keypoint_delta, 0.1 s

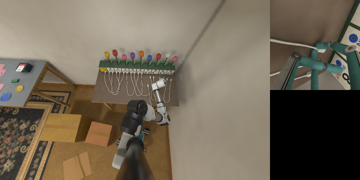R 361 1134 642, 31 76 57, 36 -65 67, 36, tips 0 54 154, 8 5 198, -9 4 198. Base. Head -72 66. Camera 1992, 0 91 40, 100 0 0

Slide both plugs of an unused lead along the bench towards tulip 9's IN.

R500501500506490510495510490t500499500i488500497m508496497 B500500500
